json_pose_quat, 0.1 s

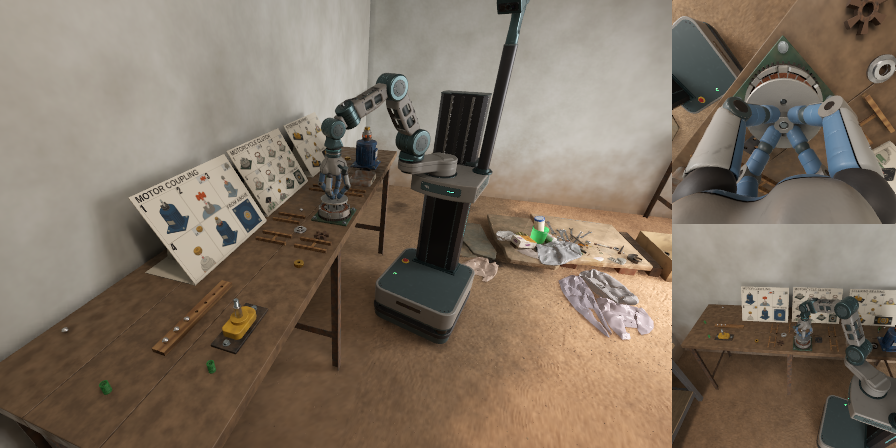R 558 -264 96, 0 0 -100, 26 -97 0, 20, tips 0 -20 156, 20 0 154, 0 19 155, -19 0 156. Base. Camera 1525 419 617, -72 -50 -49, -57 82 -1
{"arm": {"position": [0.558, -0.264, 0.096], "rotation": [0.001, -0.992, -0.129, 0.001], "gripper": 0.020, "thumb": [0.000, -0.020, 0.156], "index": [0.020, 0.000, 0.154], "middle": [0.000, 0.019, 0.155], "ring": [-0.019, 0.000, 0.156]}, "base": [0.000, 0.000, 0.000]}

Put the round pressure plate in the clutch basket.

{"arm": {"position": [0.558, -0.264, 0.091], "gripper": 0.005, "thumb": [0.000, -0.011, 0.152], "index": [0.005, -0.001, 0.146], "middle": [-0.003, 0.006, 0.148], "ring": [-0.005, -0.002, 0.149]}}
